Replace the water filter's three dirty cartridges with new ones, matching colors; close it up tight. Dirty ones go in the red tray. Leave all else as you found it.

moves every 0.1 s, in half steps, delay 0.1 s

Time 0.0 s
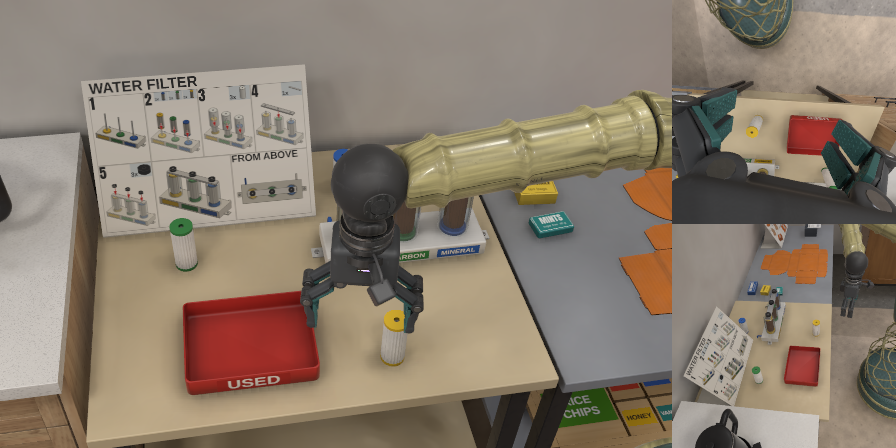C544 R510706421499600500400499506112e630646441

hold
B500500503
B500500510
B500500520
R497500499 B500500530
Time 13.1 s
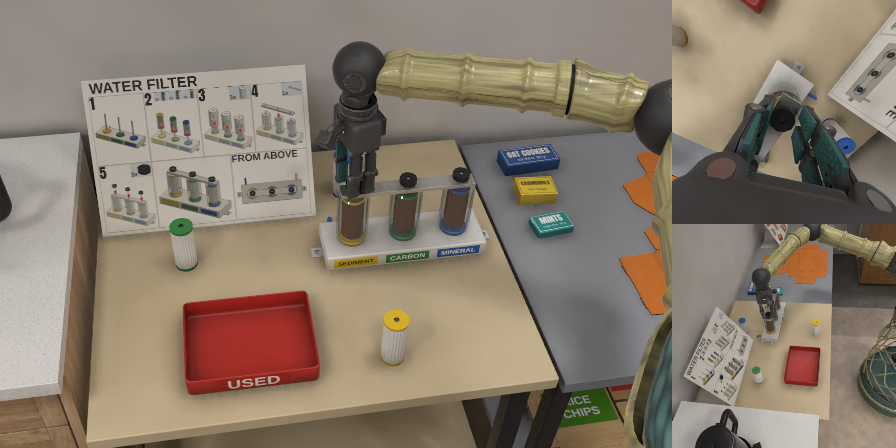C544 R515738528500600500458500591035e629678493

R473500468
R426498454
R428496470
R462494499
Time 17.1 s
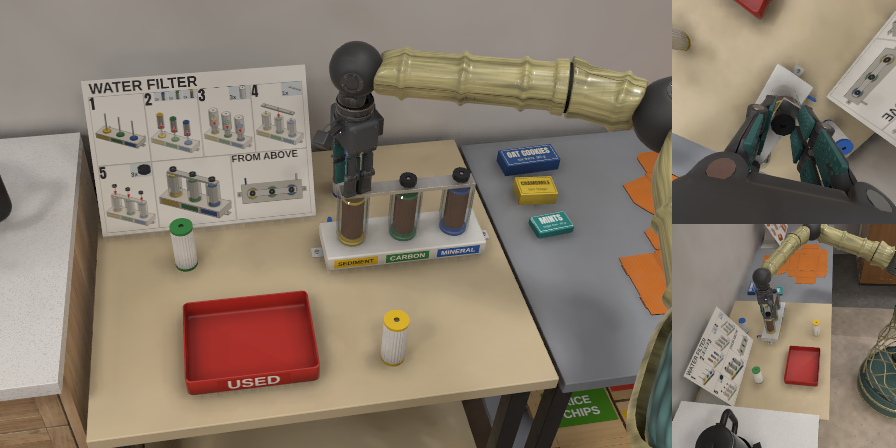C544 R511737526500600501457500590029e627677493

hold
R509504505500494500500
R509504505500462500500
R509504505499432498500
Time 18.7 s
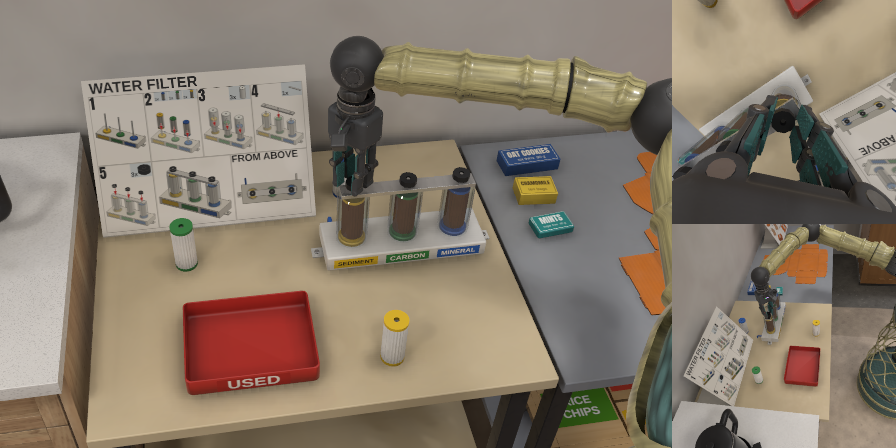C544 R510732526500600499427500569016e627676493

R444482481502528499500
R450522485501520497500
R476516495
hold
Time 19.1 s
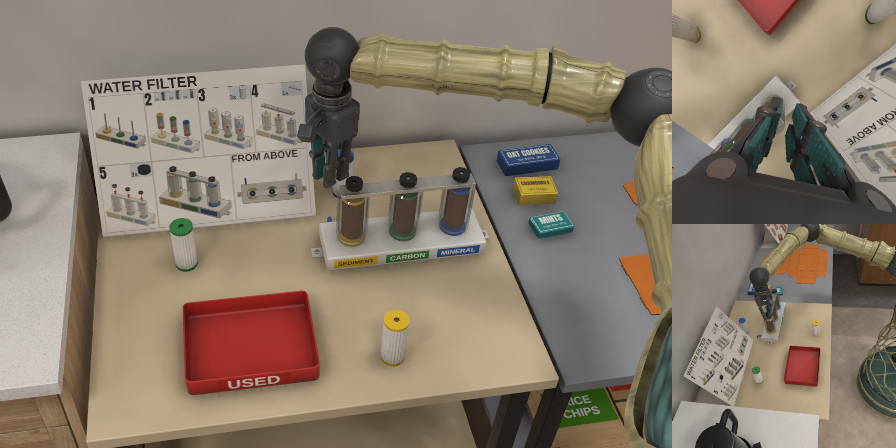C544 R501731523500600500437500578016e619674493

R507498501
hold
hold
hold
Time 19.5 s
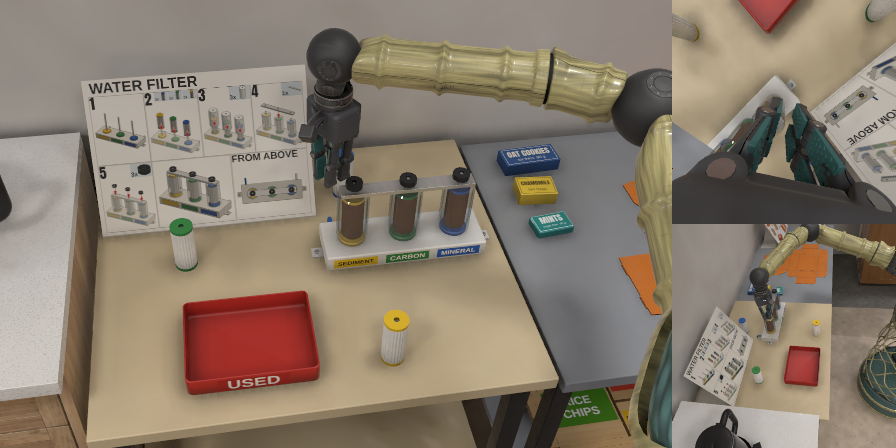C544 R501731524500600500437500578016e619674493

hold
R502500499
hold
hold
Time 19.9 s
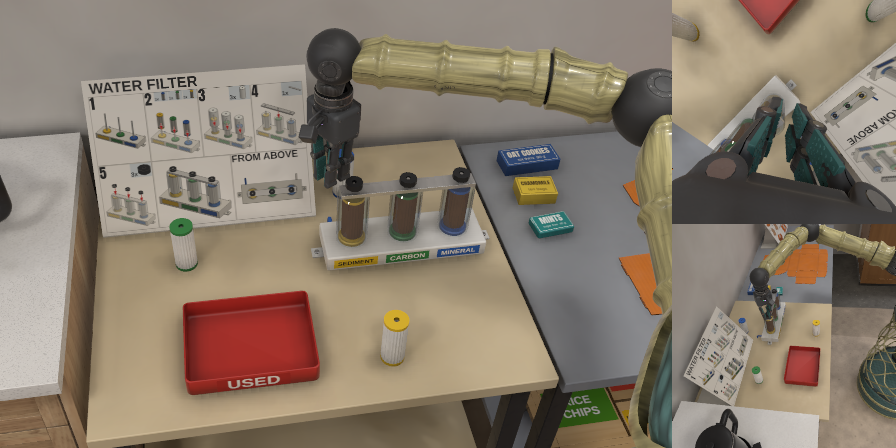C544 R502731524500600500437500578016e619674493

R512498502500508500529
R527500506500518500500
R538500508500524500500
R541498509500526500500
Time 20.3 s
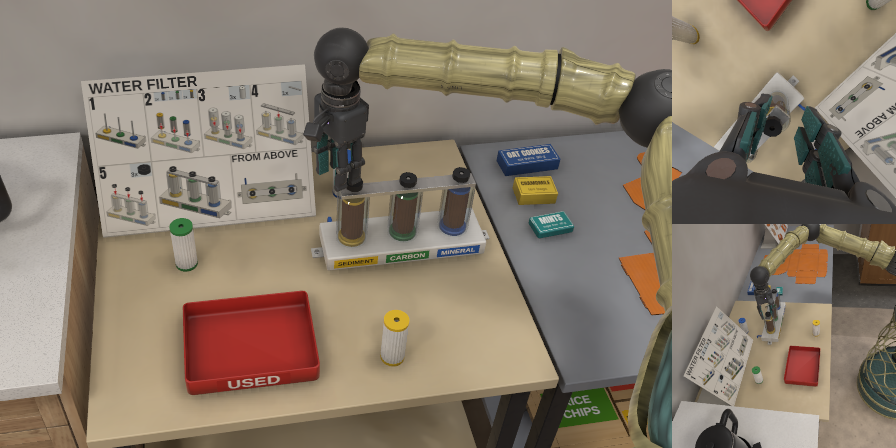C544 R507731525500600500447500585045e624674492

R531500506500522500500
R520500502500516500500
R510498502
hold
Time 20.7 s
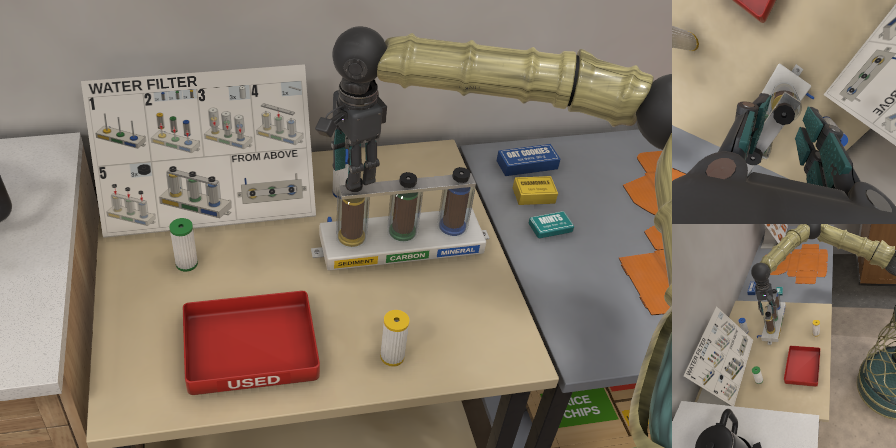C544 R512731526499600500457500590045e628675492

R499498498
hold
hold
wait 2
R500516500
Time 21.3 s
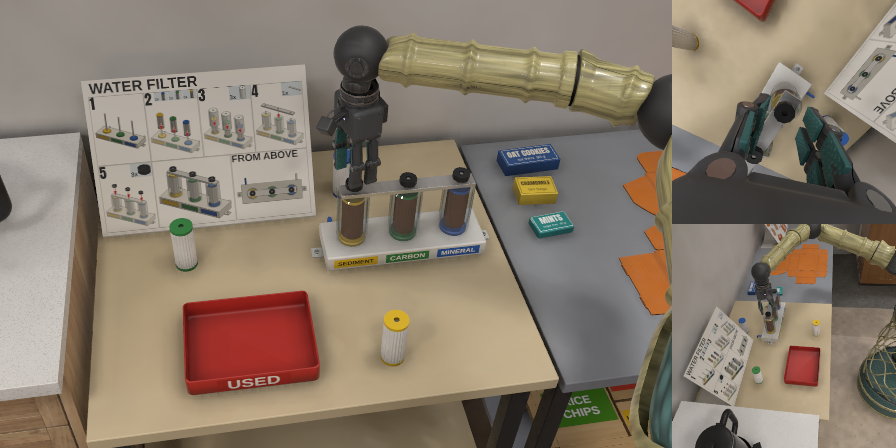C544 R512731526500600500457500590045e628675492

R500532500
R500534500
R499526498
R499514498
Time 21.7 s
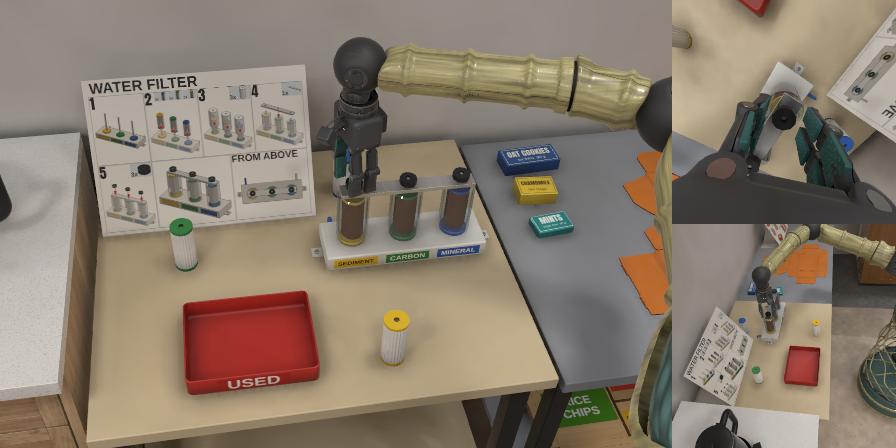C544 R512737526500600500457500590045e628677493

R499504498
hold
R499498498500500500471
hold
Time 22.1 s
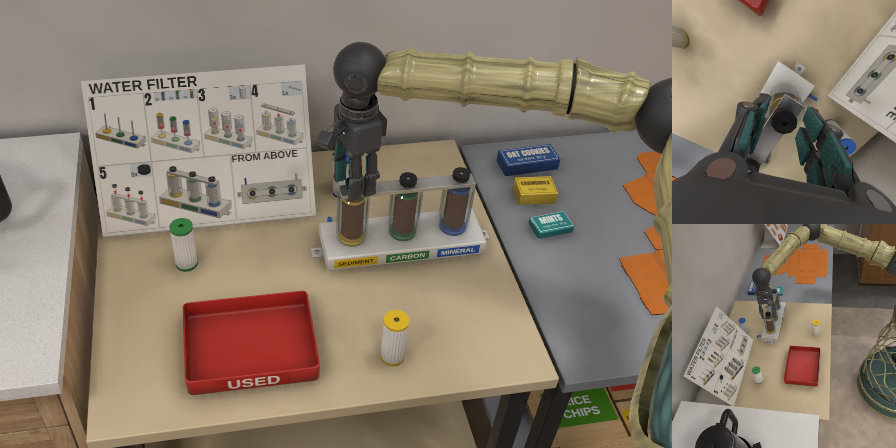C544 R512738526500600500457500590045e628677493

hold
hold
hold
hold
R499498498502478499500
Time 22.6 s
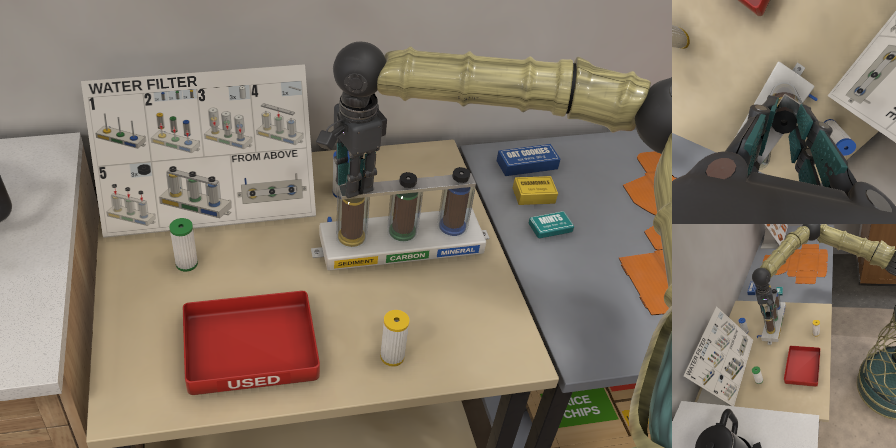C544 R512738527500600500457500590027e628677493

R499498498500450500500
R499498498500426500500
R499498498500410500500
R499498498500402500500e503516503
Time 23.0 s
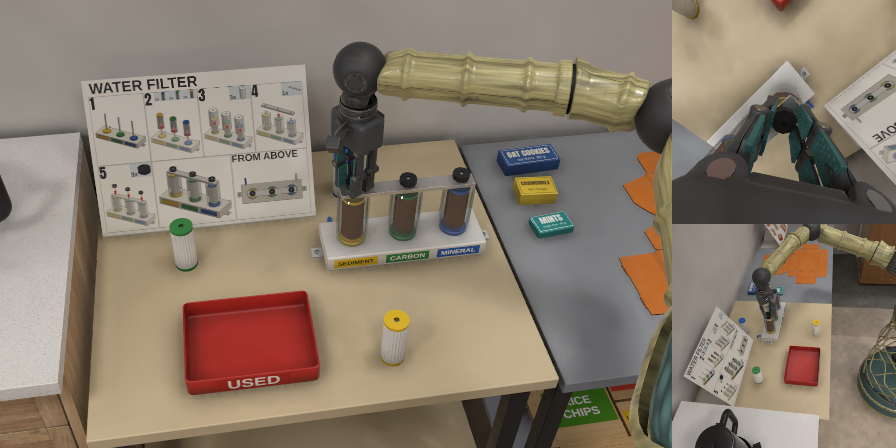C544 R512738527500600500430500571027e628678493

R501498497500400500500
R501498497500400500500
R501498497500400500500
R501498497500402500500
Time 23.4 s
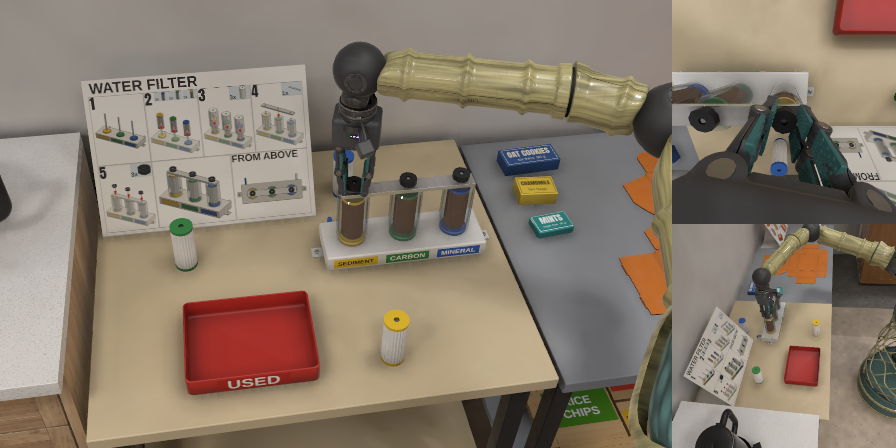C544 R512738527500600500400500504027e629680493

R501498497500406500500
R501496497500418500500
R501492497500440500500
R501490497500464500500
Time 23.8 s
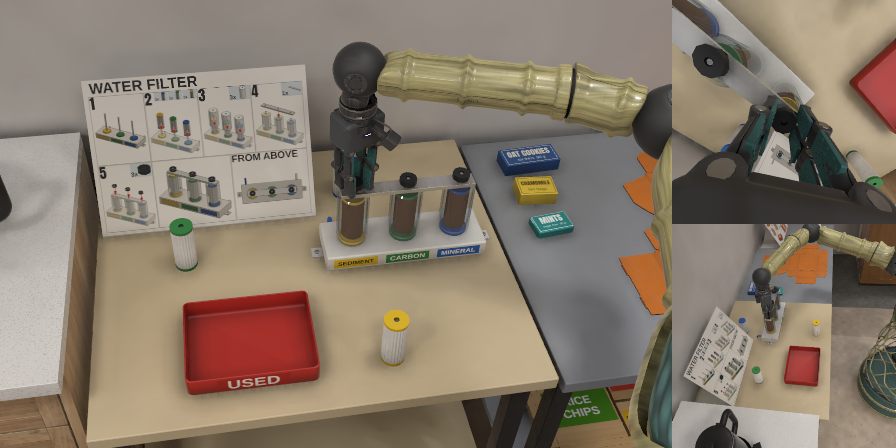C544 R512738527500600500424500435027e629681493

hold
hold
R501490497500500500500
hold
hold
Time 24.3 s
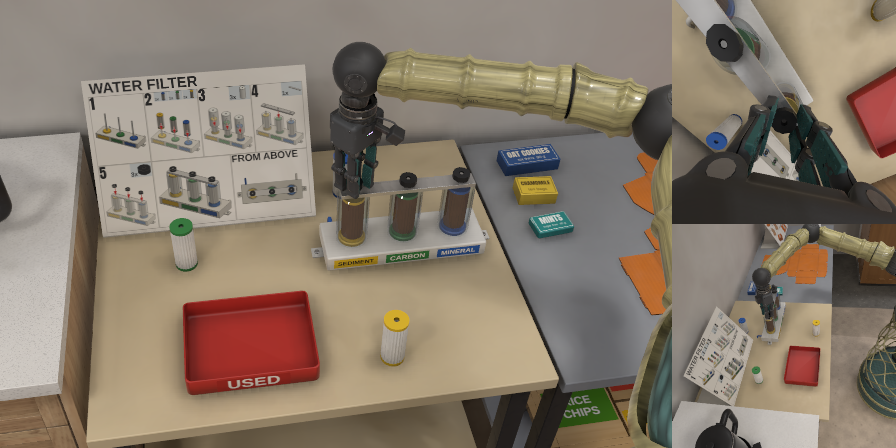C544 R512738527500600500432500426027e629681493

R501496497500502500513
R501500497500506500500
R501502497500532500500
R499502498500562500500e498504501
R497500499500582500500
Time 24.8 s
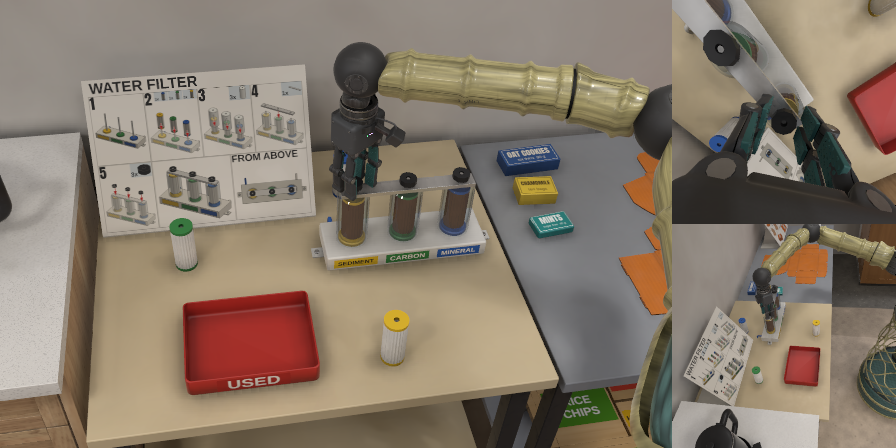C544 R512738526500600501421500439040e629681493

R500500500500594500500
R499498498500600500500
R499498498500600500500
R499498498500598500500
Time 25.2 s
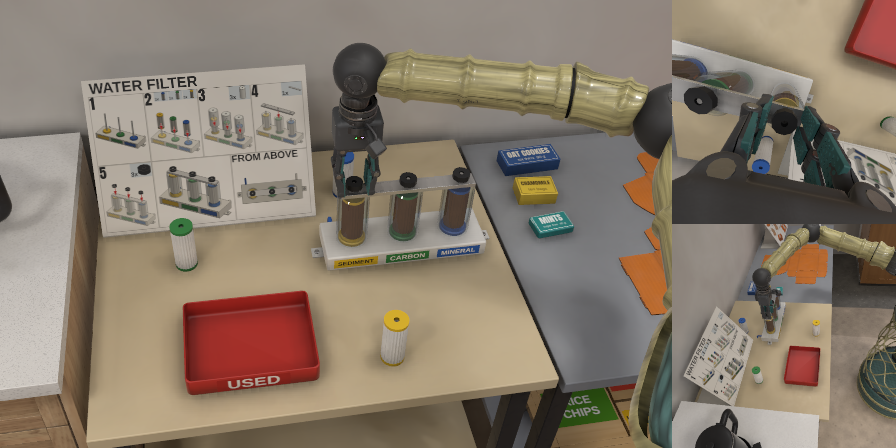C544 R512738526500600500400500506040e628679493

R499500498500598500500
R499500498500600500500e500498500
R499498498500600500500
R502498499500588500500
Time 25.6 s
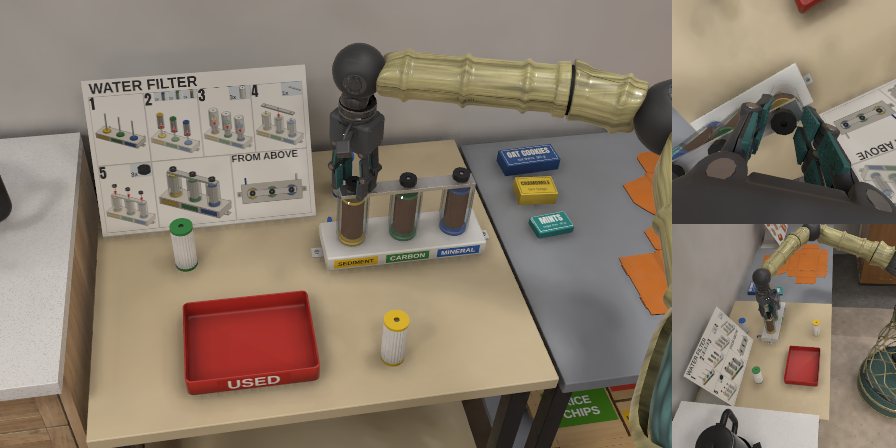C544 R512738526500600500425500566040e628678493

R499498498500550500500
R499498498
hold
R500498500500500500494
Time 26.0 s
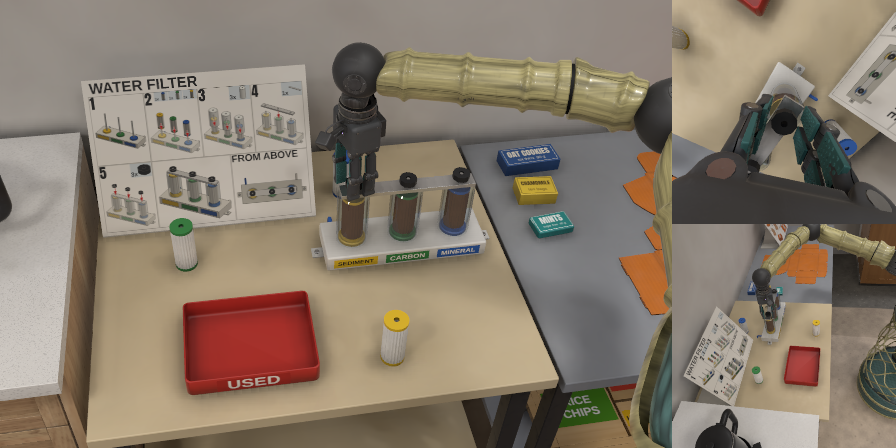C544 R512738526500600500458500591040e628677493

hold
hold
hold
R495500493
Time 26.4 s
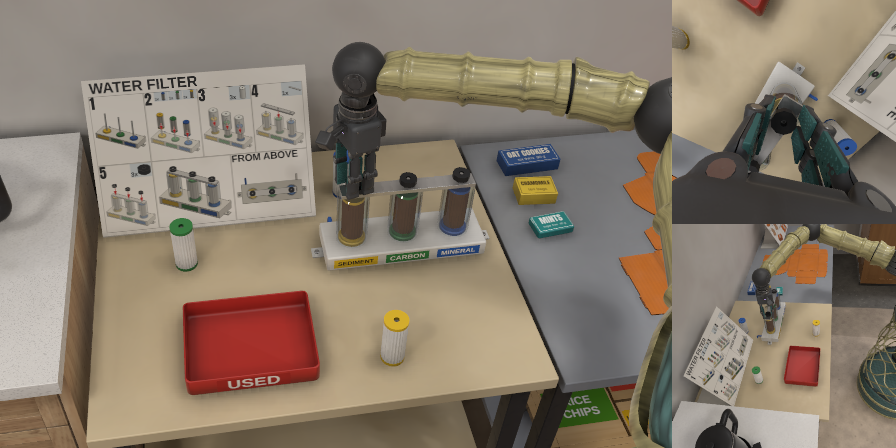C544 R512738526500600500458500591034e628677493

R481500480
R470498476
R473498492
R490496511
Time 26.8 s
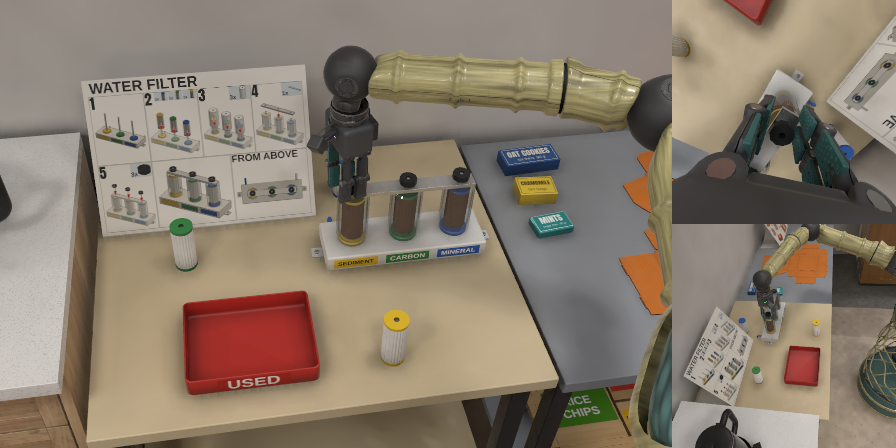C544 R508738524500600500458500591034e625676493

R516498522
R539500525
R548498530
R543498523
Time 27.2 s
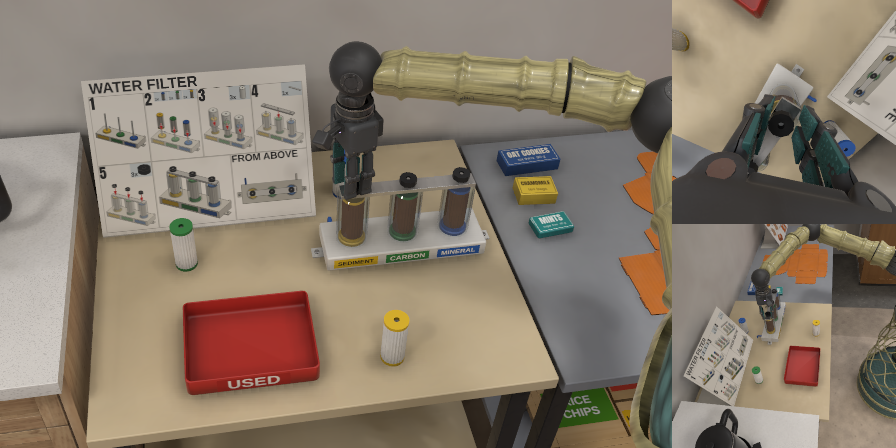C544 R512738527500600499458501591034e627677493

R529498503
R511498485
R483500477
R462498473
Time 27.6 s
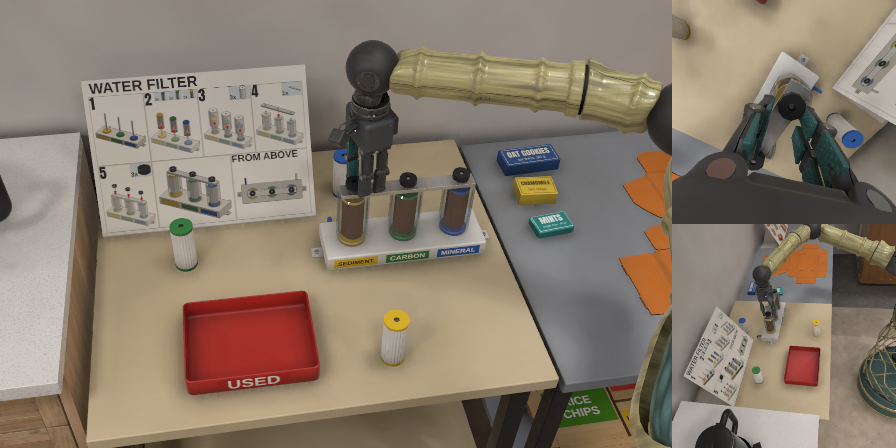C544 R517738528500600500459500591035e633678492

R451498467e460496504
R453498472e465502504
R466498493500498500500e471502504
R489498509e487500501
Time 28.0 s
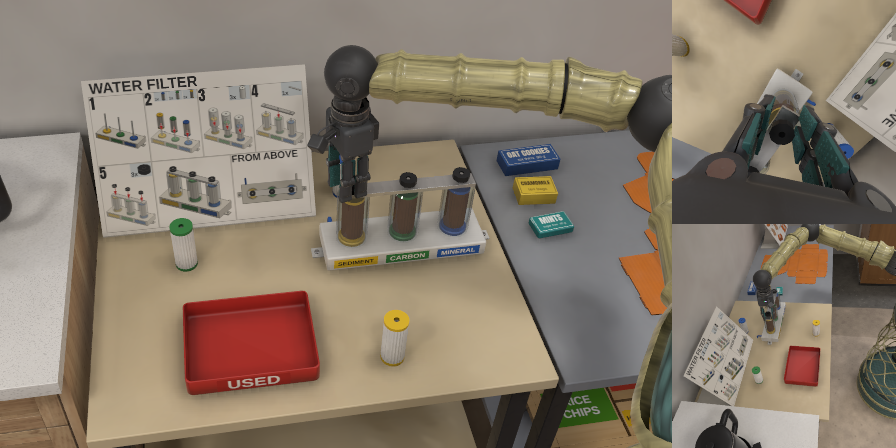C544 R508738524500600500458500591034e625677493

R518498521
R540502527
R548502531
R542502521
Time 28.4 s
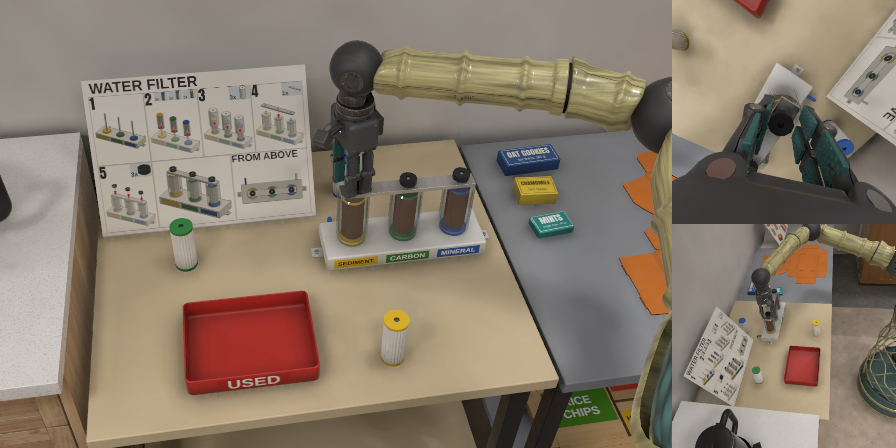C544 R512738527500600500458500591035e627677493

R529500503
R512500486
R483500477
R462498473
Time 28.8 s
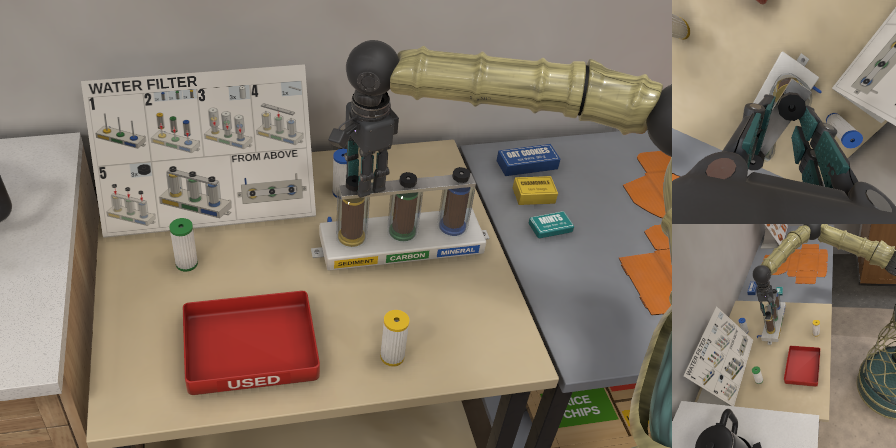C544 R517738528499600500458499591035e633678492

R451498467
R454496474
R466496493
R490498511
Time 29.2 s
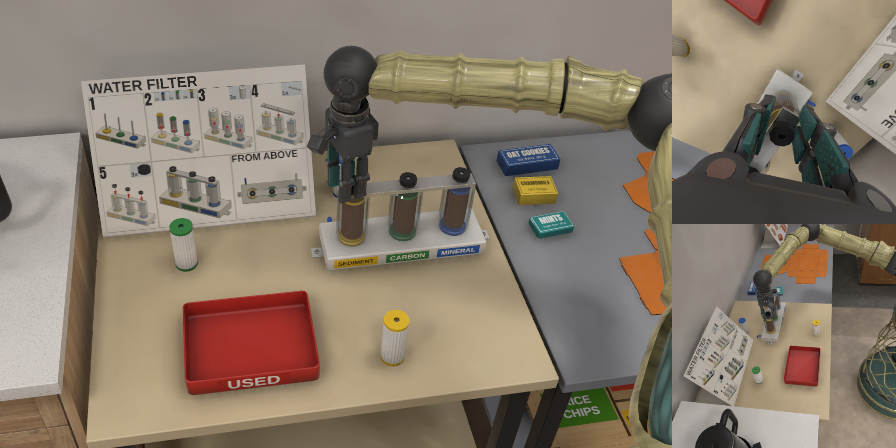C544 R507738524500600501458499591034e624676493

R517500519
R531502517
R523500508
R513500499500500500483
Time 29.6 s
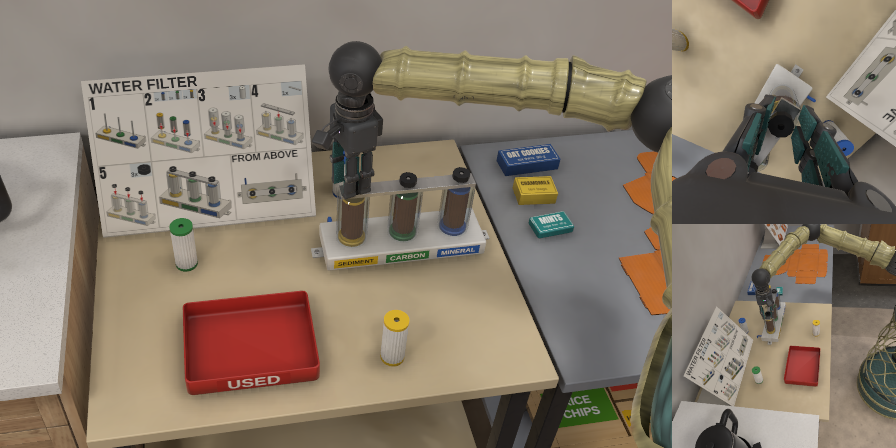C544 R511738527500600500458500591034e626677493

hold
hold
hold
R499498498500488500500
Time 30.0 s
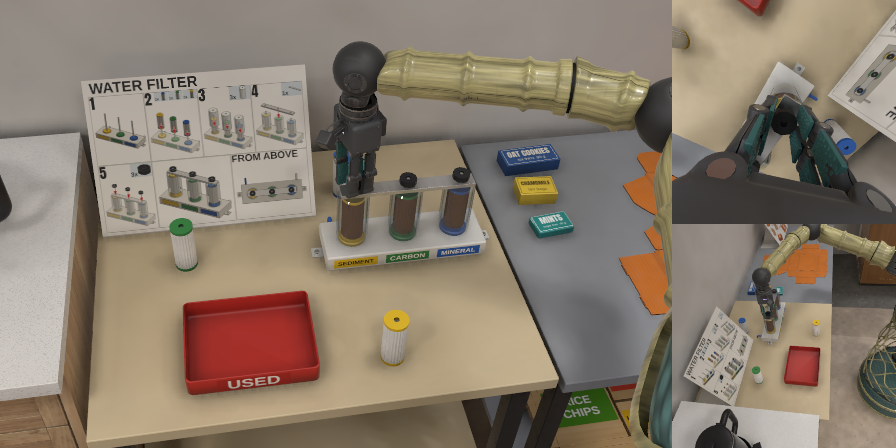C544 R512738526500600500458500591028e628677493

R499498498500454500500
R499498498500428500500
R499494498500438500500e499508503
R499490498500460500500
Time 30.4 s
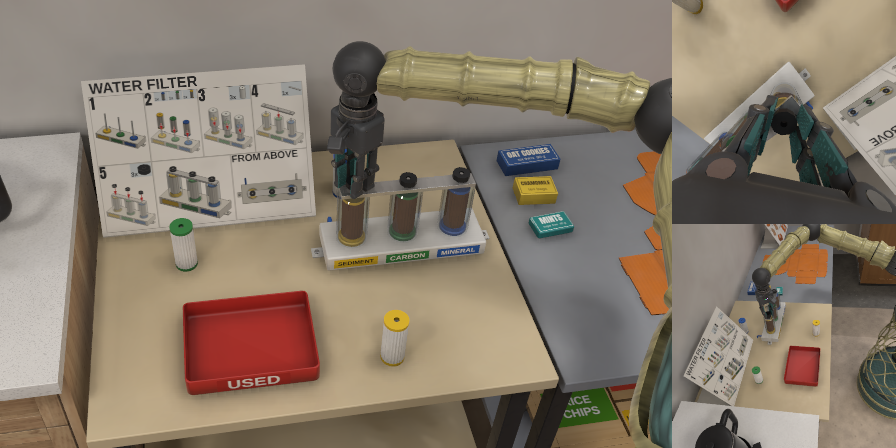C544 R512738526500600500428500570028e628677493

R499494498500482500500
hold
R499498498
hold
R499494498
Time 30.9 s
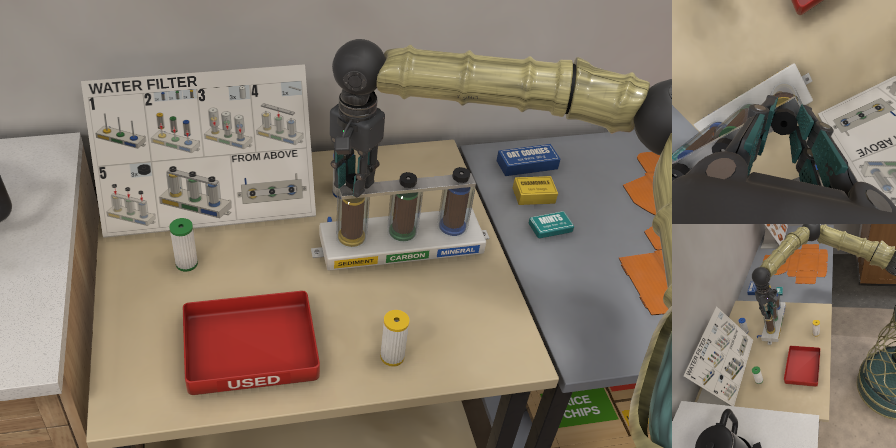C544 R512737526500600500420500560028e628678493

R499484498
R497470497502506499500
R487456495502518499500
R475454491500526500500
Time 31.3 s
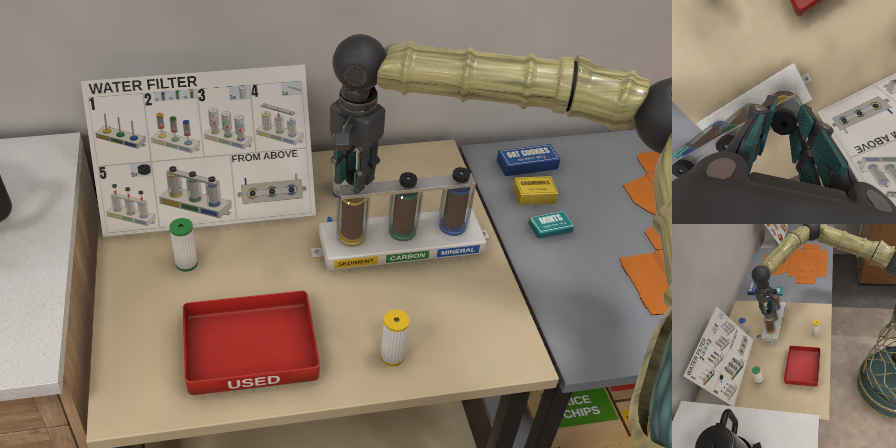C544 R512734526500600500421500562028e628677493

R458480488500528500500
R448510485500528500500
R448530485500524500500
R450540485500520500500
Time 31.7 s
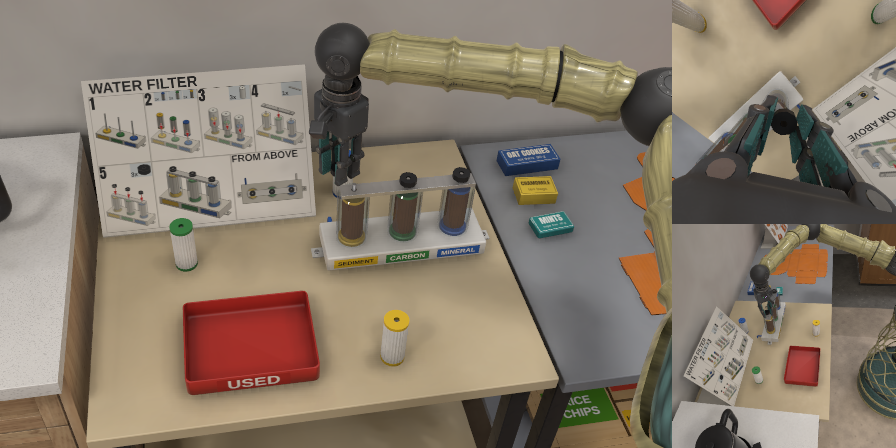C544 R502730524500600500437500578028e618673492

R445554482500522500500
R440568482503526501500
R444578485503528501500e450526504
R454582485501530502500
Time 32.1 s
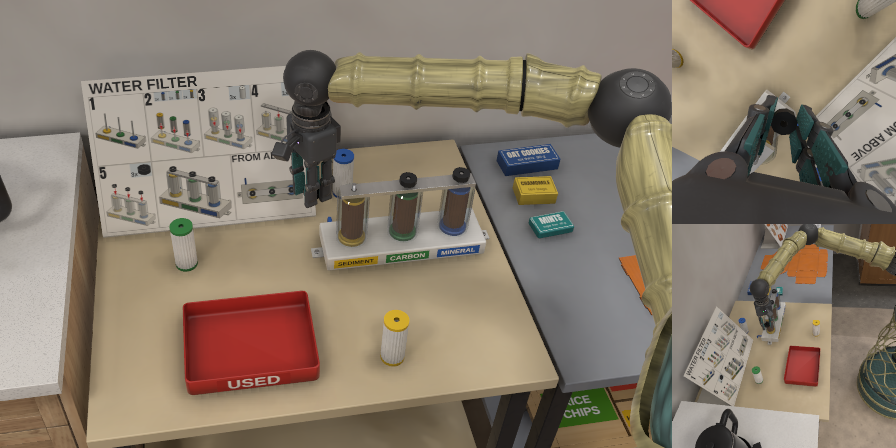C544 R491741521501600500450500587028e608675493

R464588487501530502500
R472592490501530502500
R480590493501528502500
R489582496501524502500
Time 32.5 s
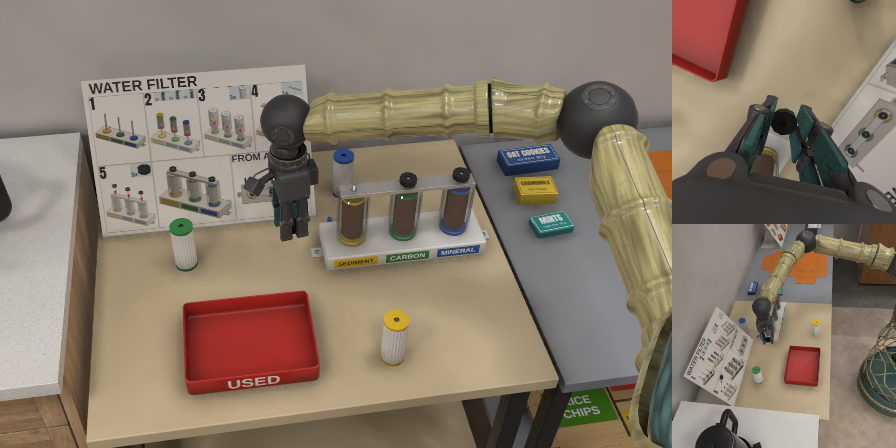C544 R483761518501600500471500596028e599681494

R497566497500516500500
R500548500500508500500
R500532500
R502520499
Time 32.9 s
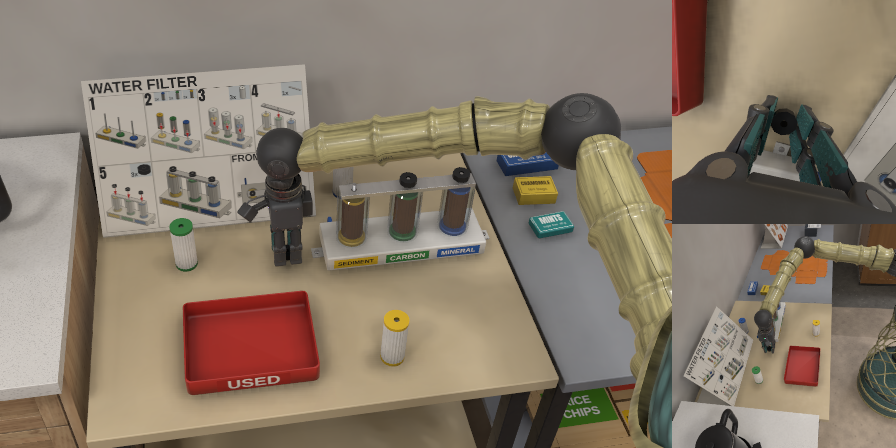C544 R481777518501600500484500599028e595687494

hold
hold
R499498498
hold
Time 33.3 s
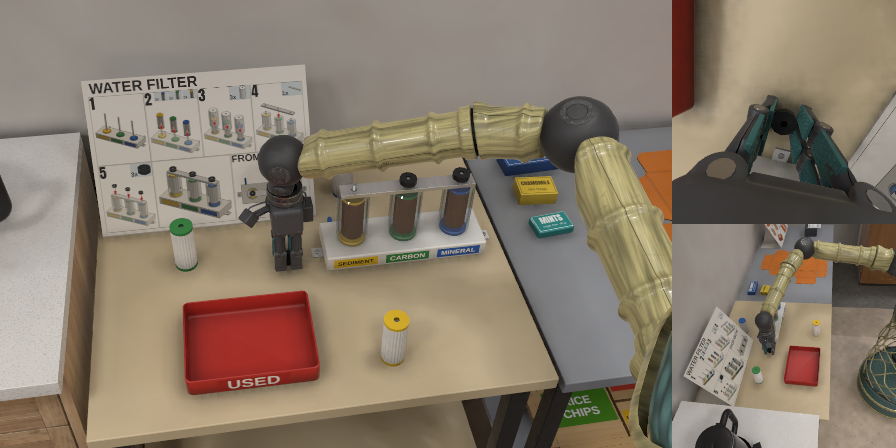C544 R481778518500600500484500599028e595688494

R499500498500500500517
hold
hold
hold
hold
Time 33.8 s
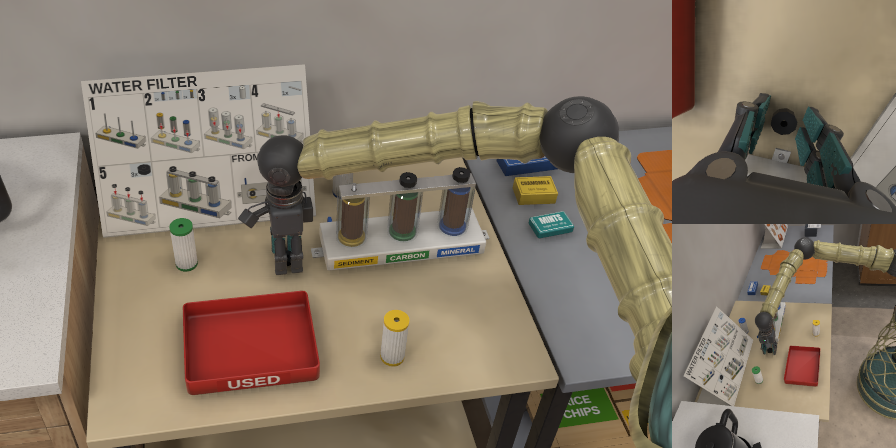C544 R481779518500600500484500599045e595688494

hold
R500470500
R500438500
R499418498
R499414498500502500500e514472496
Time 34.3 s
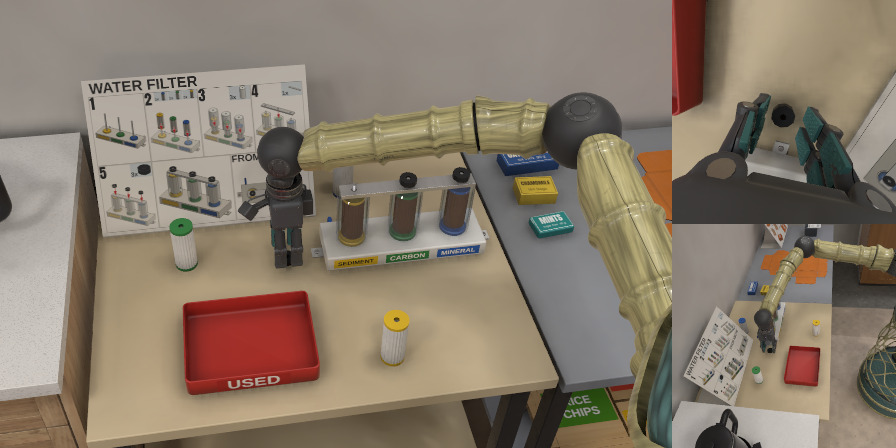C544 R481770518500600500484500599045e597683494

R499422498500510500500
R502430499500518500500
R509430501500526500500
R516424502500534500500
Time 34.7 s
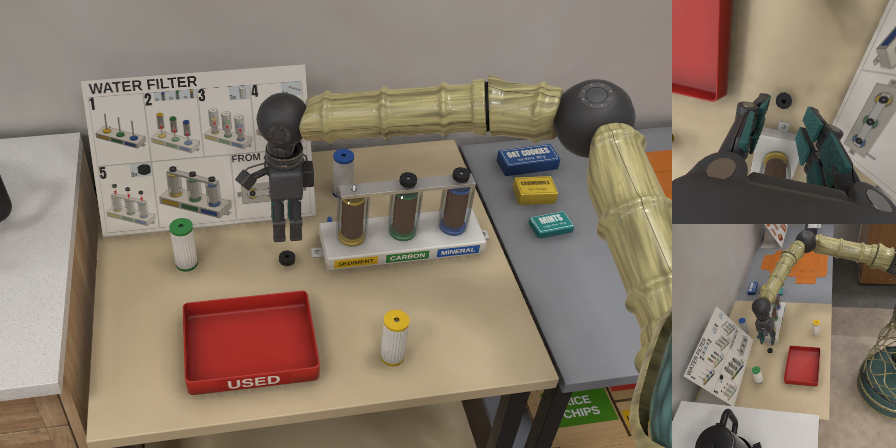C544 R482755518500600500491500600045e599679493

R528430505499538498500
R535440507499538498500
R545450509499538498500
R553458512500538500500
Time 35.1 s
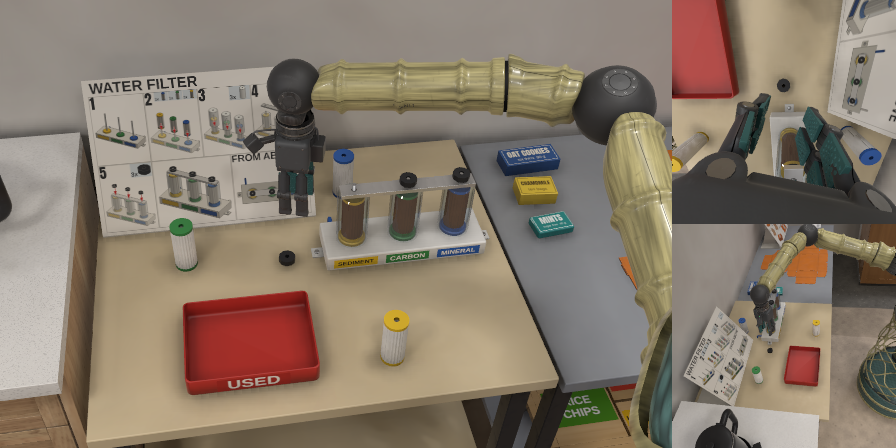C544 R488739519500600500522500598045e607671492

R565468514500538500500
R572476515500538500500
R581486517499536498500
R589492519499536498500
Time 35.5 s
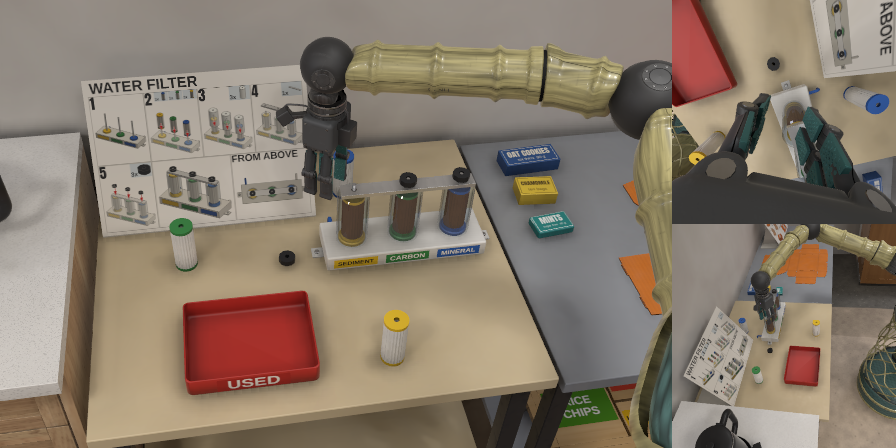C544 R503732523499600500549500587045e623670491

R591496520499538498500e583518495
R594498521499538498500e585528494
R591500520499536498500e581526491
R583500517500534500500
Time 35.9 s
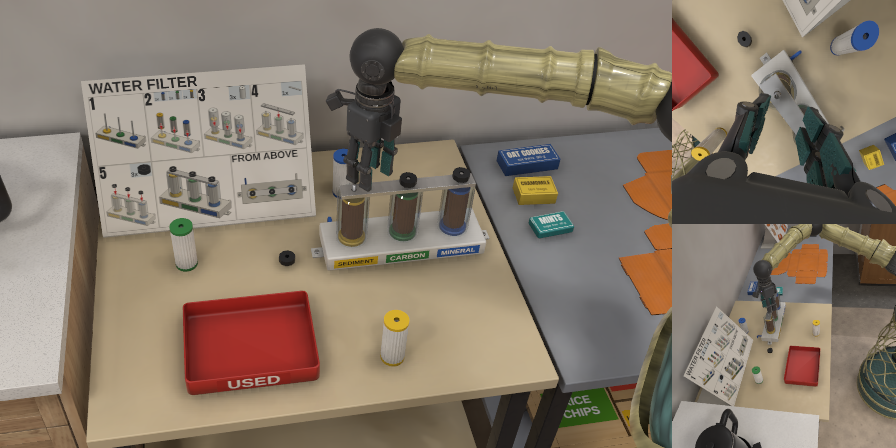C544 R521732527500600500569500572045e637674490

R564498512500526500500
R543498508499516498500
R519498505501508497500
hold
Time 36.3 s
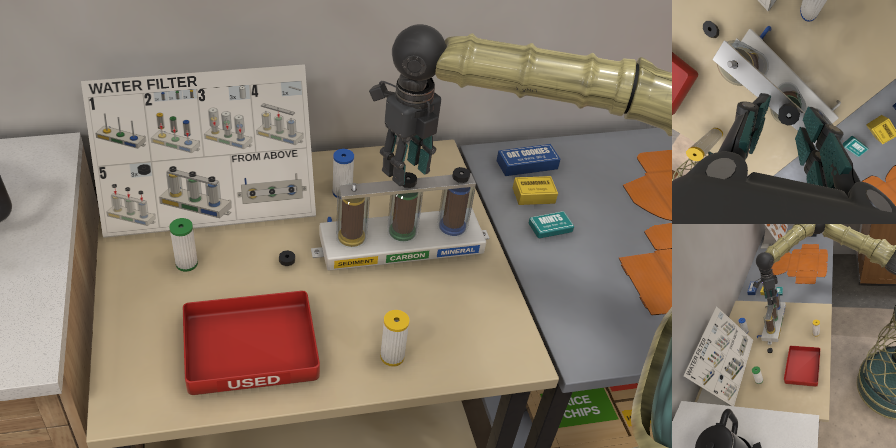C544 R537732530500600500583501556045e650678488

hold
hold
hold
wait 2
R501516497
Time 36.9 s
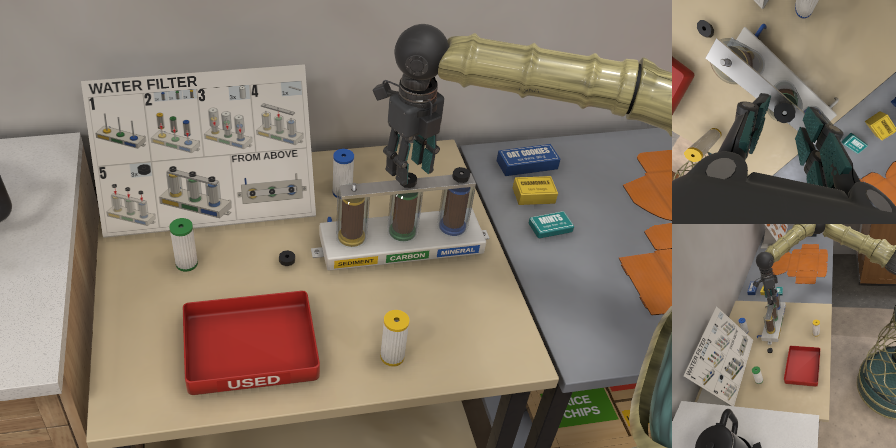C544 R537732530500600500583500556045e650678488

R502532499
R502536499
R502528499
R499514498
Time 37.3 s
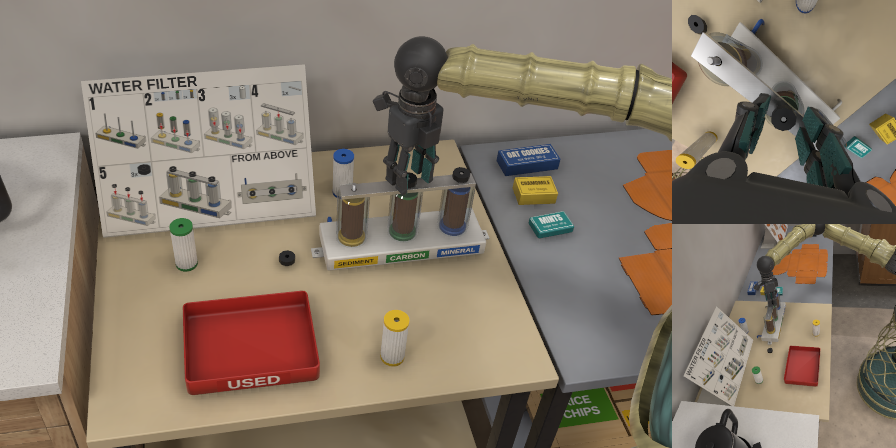C544 R537738530500600500583500556045e650679488

hold
hold
R499498498500500500471
hold
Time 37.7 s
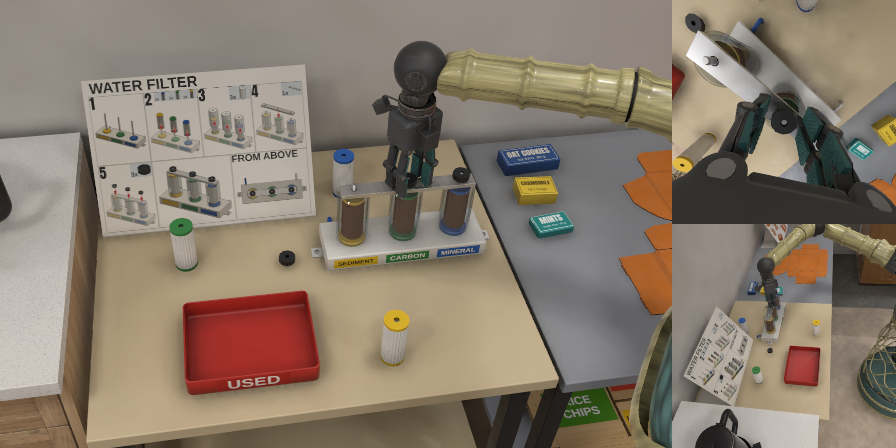C544 R537739530500600500583500556045e650680488

hold
hold
hold
hold
R499498498500478500500
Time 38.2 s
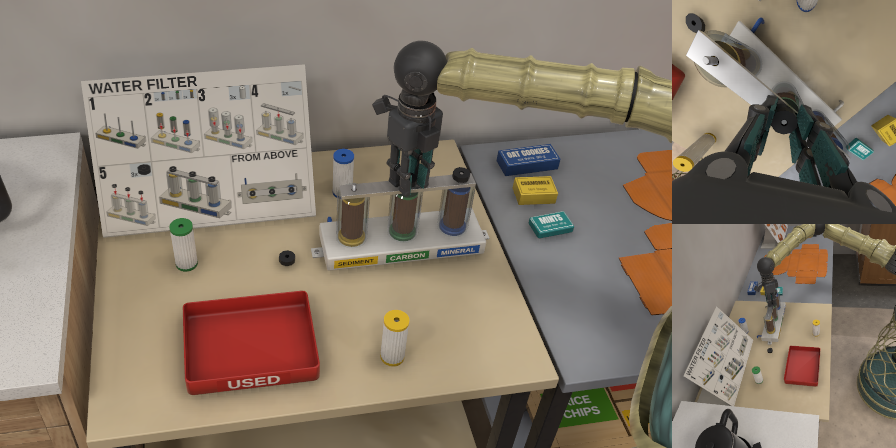C544 R537739530500600500583500556028e650680488

R499498498500452500500
R499498498500426500500
R499498498500408500500
R499498498500402500500
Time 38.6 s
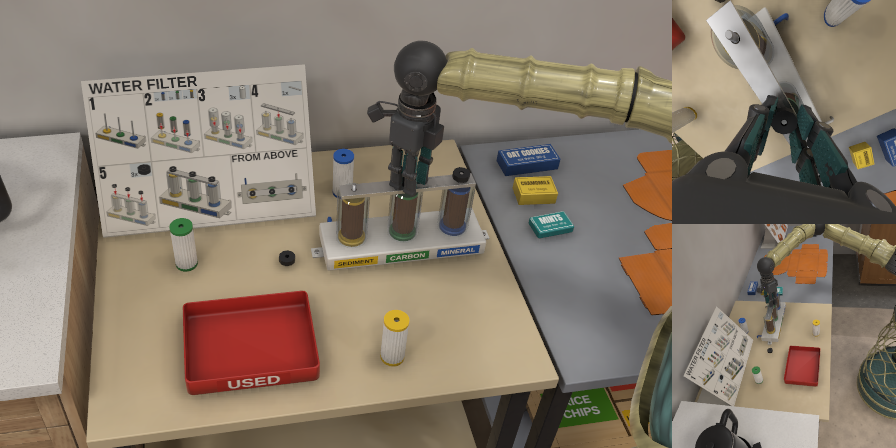C544 R537739530500600500553500585028e650680488

R499498498498400501500e501510502
R498498496498408501500
R498498496498424501510
R500498496498450501505
